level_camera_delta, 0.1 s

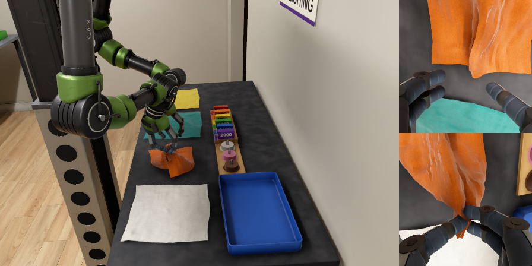R -138 623 958, 28 96 1, 96 -28 4, 0, tips 0 -6 142, 12 6 144, -12 7 145. L -144 663 1139, 17 99 1, -98 17 -4, 51, tips 0 35 146, 12 -33 147, -12 -33 147. Base. Camera 737, -2 50 86, 100 5 0

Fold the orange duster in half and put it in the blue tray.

R500500500t500519488i500484492m500482491 L497510486500500506501t500500500i500499500m500500500 B500500500
